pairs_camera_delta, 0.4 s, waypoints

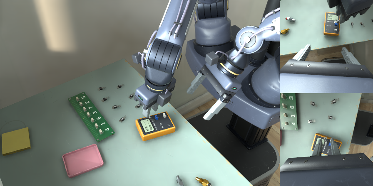R 31 49 860, -11 60 79, 73 -49 48, 24. L 172 27 841, -50 72 48, -33 -67 66, 96. Camera 1511, -1 -70 -71

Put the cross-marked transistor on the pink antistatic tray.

R: position x=-3 y=+16 z=+16 rotation rx=+0.0 ry=+0.0 rz=-0.1 | L: position x=+0 y=+0 z=+0 rotation rx=-0.1 ry=+0.0 rz=+0.0
